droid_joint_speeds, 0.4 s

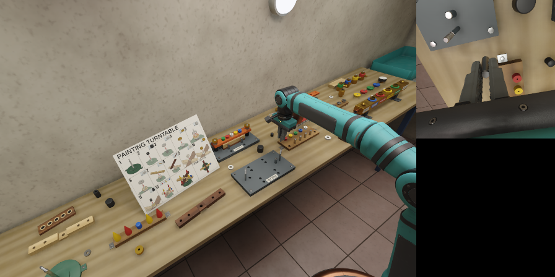R joints -42 9 87 0 83 81, 576 468 126, 1 0 -100, 63 78 0, 11. Base. Camera -304 449 840, 70 33 -64, 35 -93 -11

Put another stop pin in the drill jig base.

[-0.33, -0.05, 0.06, 0.00, -0.01, 0.33, 1.00, 0.000, 0.000, 0.000]
